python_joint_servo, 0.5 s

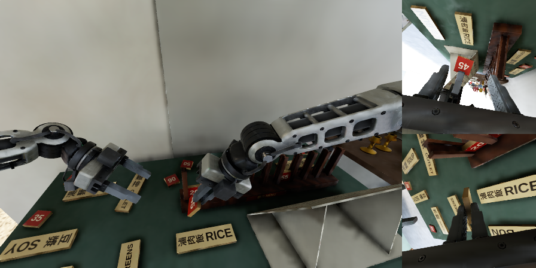R joints 116 47 -123 129 -89 37 91, 373 -70 164, 18 50 -85, -16 -83 -53, 9. L joints 96 48 -106 97 -34 58 103, 421 73 190, -22 -77 -60, 97 -25 -4, 66. Torso joints 352. Base. Camera 128 -19 499, 84 -18 -51, -21 -98 0
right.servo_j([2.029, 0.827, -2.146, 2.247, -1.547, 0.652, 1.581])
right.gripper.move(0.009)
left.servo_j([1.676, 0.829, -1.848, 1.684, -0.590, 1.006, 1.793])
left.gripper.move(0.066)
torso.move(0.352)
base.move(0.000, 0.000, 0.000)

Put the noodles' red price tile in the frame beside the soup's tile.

right.servo_j([2.144, 1.099, -2.086, 2.147, -1.254, 1.063, 0.643])
right.gripper.move(0.000)
left.servo_j([1.831, 0.932, -1.945, 1.459, -0.707, 1.145, 2.056])
